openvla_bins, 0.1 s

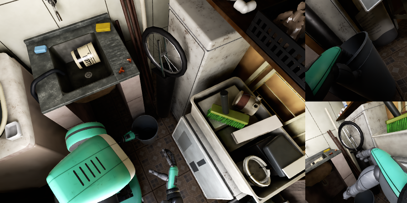R 26 284 841, -66 -41 63, 57 -82 6, 96, tips 15 -12 123, 21 106 124, 4 106 125, -13 107 122, -28 104 102. L -138 318 1555, 43 20 88, -77 59 25, 0, tips 17 -39 123, 20 -55 125, 4 -47 122, -12 -48 121, -27 -53 109. Camera 1820, -2 -44 -90

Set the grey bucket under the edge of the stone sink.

128 128 128 128 128 128 255 128 128 128 128 128 128 128 128 128 128 128 128 128 128 128 128 127 129 128 125 125 0 128 128 128 128 128 128 128 128 128 128 128 128 128 128 128
